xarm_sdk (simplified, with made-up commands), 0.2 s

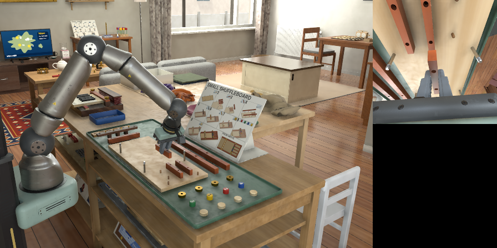R 438 -242 97, 13 42 -90, -96 29 0, 12. Base. Camera -558 -1156 693, 73 59 -34, 63 -78 0
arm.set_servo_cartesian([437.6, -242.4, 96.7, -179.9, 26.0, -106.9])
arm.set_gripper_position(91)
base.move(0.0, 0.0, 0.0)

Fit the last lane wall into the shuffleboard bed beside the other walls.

arm.set_servo_cartesian([403.2, -278.9, 89.7, -180.0, 25.9, -106.9])
arm.set_gripper_position(0)
